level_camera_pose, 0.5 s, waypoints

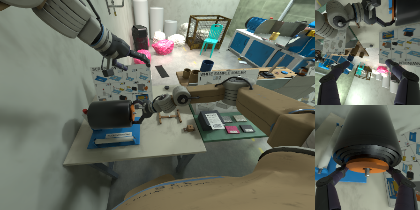R -138 477 376, -75 61 26, -7 -46 89, 91, tips 0 -55 146, 0 53 146. L -86 201 389, 37 75 55, -93 27 25, 88, tips 0 53 146, 0 -52 146. Base. Head -21 47. Camera 623, 0 74 68, 100 0 0
R466619344425561526493454589091t500500500i500500500 L479550347537575555407527525088t500500500i500500500 B500500500 E500500

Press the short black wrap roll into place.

R466619344424561525493454589121t500485500i500518500 L478550347536575555407527525088
